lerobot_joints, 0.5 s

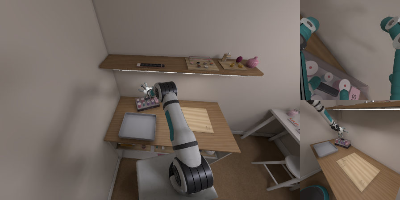R joints -2 66 75 -13 -17 117, 897 44 1030, 83 9 -55, -5 -97 -25, 141, tips 0 -83 147, 78 -26 147, 49 67 147, -51 49 148, -71 -9 148. Torso joints 876. Base. Camera 22 172 1822, 67 -13 -73, -19 -98 0
{"j1.pos": -1.8, "j2.pos": 65.5, "j3.pos": 74.6, "j4.pos": -12.8, "j5.pos": -17.5, "j6.pos": 116.9, "grip.pos": 89, "thumb_x.pos": 0.0, "thumb_y.pos": -82.6, "thumb_z.pos": 146.8, "index_x.pos": 78.4, "index_y.pos": -25.7, "index_z.pos": 146.8, "middle_x.pos": 48.6, "middle_y.pos": 66.8, "middle_z.pos": 146.8, "ring_x.pos": -50.5, "ring_y.pos": 48.6, "ring_z.pos": 148.4, "little_x.pos": -70.8, "little_y.pos": -9.2, "little_z.pos": 148.3, "t1.pos": 876.4, "forward.pos": 0.0, "left.pos": 0.0, "turn_left.pos": 0.0}

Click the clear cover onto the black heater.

{"j1.pos": -1.4, "j2.pos": 53.2, "j3.pos": 91.7, "j4.pos": -9.8, "j5.pos": -26.0, "j6.pos": 113.4, "grip.pos": 94, "thumb_x.pos": 0.0, "thumb_y.pos": -82.0, "thumb_z.pos": 146.8, "index_x.pos": 78.0, "index_y.pos": -25.5, "index_z.pos": 146.8, "middle_x.pos": 48.3, "middle_y.pos": 66.4, "middle_z.pos": 146.9, "ring_x.pos": -49.0, "ring_y.pos": 66.2, "ring_z.pos": 147.3, "little_x.pos": -78.0, "little_y.pos": -25.5, "little_z.pos": 147.1, "t1.pos": 876.1, "forward.pos": -0.1, "left.pos": 0.0, "turn_left.pos": 0.0}
